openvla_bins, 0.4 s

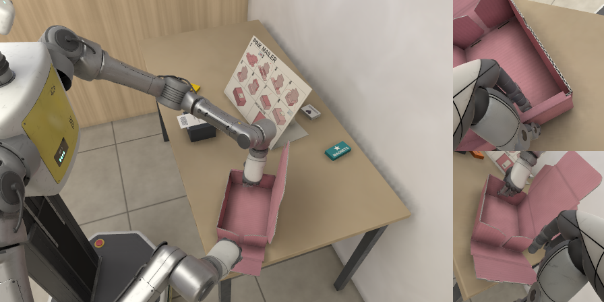R -7 308 955, 7 58 81, 56 -70 44, 49, tips 11 6 134, 16 95 136, 6 47 81, -11 44 71. L 77 107 1298, -4 36 93, 16 -92 36, 0, tips 17 -38 131, 19 -58 132, 7 -49 67, -11 -47 60. Base. Camera 1884, 0 -66 -75

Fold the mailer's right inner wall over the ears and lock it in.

127 170 119 132 121 116 74 128 139 127 128 117 127 128 128 126 128 128 128 128 128 128 128 128 128 0 128 128 128 128 128 128 128 128 128 128 128 128 128 128 128
